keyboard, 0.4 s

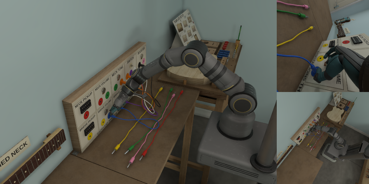R -131 722 954, -42 89 17, -51 -8 -85, 24, tips 14 14 91, 14 64 92, 6 37 62. Base. Camera 797, -1 53 84, 100 2 0

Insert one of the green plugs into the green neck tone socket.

> d14 f1 s19 k10 e13 l3
